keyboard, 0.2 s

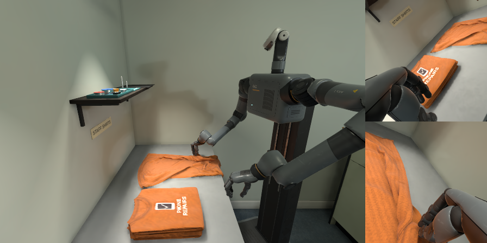R 90 669 1260, -1 100 -1, -52 0 85, 0, tips 16 38 124, 24 50 125, 6 50 126, -13 48 121. L 228 519 619, -8 100 4, 93 9 -35, 28, tips 17 -24 124, 26 -69 125, 6 -69 125, -15 -69 121. Base. Camera 722, -1 29 96, 100 2 0

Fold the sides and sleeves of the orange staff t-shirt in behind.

R> a3 r11 s9 L> x1
